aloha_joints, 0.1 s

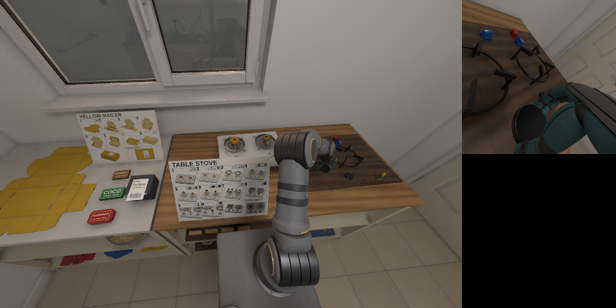R joints 3 46 -44 97 9 18 40, 438 -368 122, 1 -3 -100, 21 -98 3, 54, tips 13 6 105, 20 72 105, 6 73 106. Torso joints 585. Base. Head -6 49. Camera 17 150 755, 66 -7 -75, -10 -100 0
[0.056, 0.800, -0.774, 1.696, 0.149, 0.316, 0.705, 0.67, 0.013, 0.006, 0.105, 0.020, 0.072, 0.105, 0.006, 0.073, 0.106, 0.585, 0.000, 0.000, 0.000, -0.099, 0.851]

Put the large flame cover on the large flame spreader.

[-0.056, 0.670, -0.774, 1.756, 0.093, 0.330, 0.642, 0.48, 0.013, 0.017, 0.104, 0.019, 0.067, 0.105, 0.006, 0.068, 0.104, 0.585, 0.000, 0.000, 0.000, -0.100, 0.850]
